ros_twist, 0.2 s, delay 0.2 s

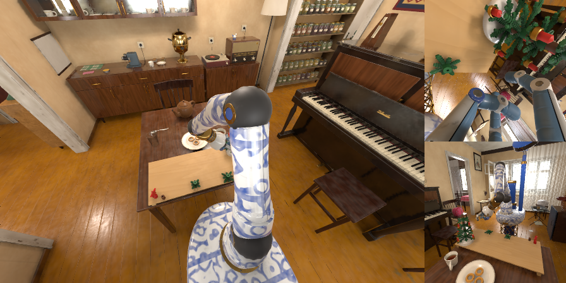R 453 -112 199, -3 -65 -76, -4 -76 65, 38, tips 0 28 102, 23 14 146, -23 14 147. Base. Head -18 47. Camera 16 126 778, 65 -21 -73, -31 -95 0

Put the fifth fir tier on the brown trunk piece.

twist: {linear: {x: -0.091, y: 0.048, z: -0.114}, angular: {x: -0.03, y: -0.02, z: -0.66}}
gripper: {position: 0.038}
thumb: {thumb_x: 0.000, thumb_y: 0.000, thumb_z: 0.000}
index: {index_x: 0.000, index_y: 0.000, index_z: 0.000}
middle: {middle_x: 0.000, middle_y: 0.000, middle_z: 0.000}
cmd_vel: {linear: {x: 0.000, y: 0.000}, angular: {z: 0.00}}
head: {pan: 0.00, tilt: 0.00}
